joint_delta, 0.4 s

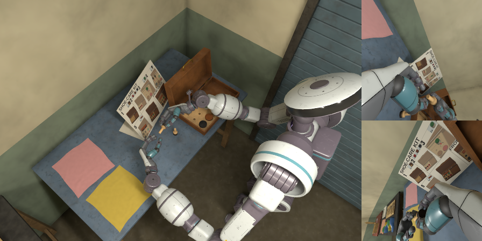R joints 28 13 -26 106 53 -57 83, 642 125 218, -7 99 -10, 83 0 -55, 19, tips 22 38 152, 30 79 154, 6 77 153. L joints 12 35 -5 99 110 -44 33, 636 220 200, 6 -99 10, -95 -3 30, 24, tips 22 -36 153, 30 -80 154, 6 -81 155. Torso joints 553. Base. Camera 105 748 1608, 30 -43 -85, -83 -56 0

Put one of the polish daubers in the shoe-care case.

R534563486529486408498485t503513496i500489497m500499499 L528530459510434494486499t500500500i500499500m500500500 B500500500
